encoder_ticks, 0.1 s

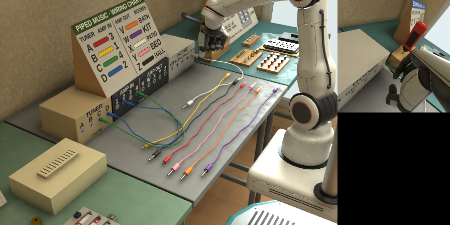R joints 21 9 111 -53 43 76, 598 -284 72, 18 4 -98, 26 -97 1, 7, tips 24 46 154, 25 87 157, 9 62 99, -14 57 87, -31 56 79. Torso joints 317. Base. Camera -146 1181 800, 45 -73 -52, -85 -53 0
2291,2145,3309,1440,2534,2908,7,24,46,154,25,87,157,9,62,99,-14,57,87,-31,56,79,317,0,0,2048

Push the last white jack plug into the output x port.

2293,2075,3394,1553,2419,2741,8,24,45,154,25,87,156,9,62,102,-14,57,90,-30,56,81,317,0,0,2048
